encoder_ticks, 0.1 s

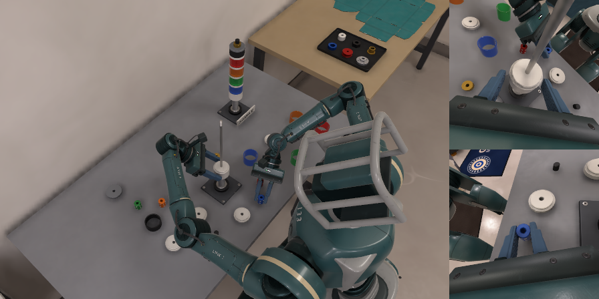R joints 89 54 -114 119 -54 41 -73, 317 -76 34, -26 70 -67, 94 34 0, 22. L joints 71 3 -54 49 -78 108 -90, 479 -31 119, -57 -49 -66, -66 75 0, 67. Torso joints 264. Base. Camera -38 552 1239, 39 -47 -79, -77 -64 0
3056,2667,752,3403,1438,2517,1213,22,2856,2087,1436,2608,1164,3273,1026,67,264,0,0,2048

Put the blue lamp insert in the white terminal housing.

3123,2677,770,3419,1478,2563,1243,17,2862,2108,1455,2583,1152,3289,1007,67,265,0,0,2048
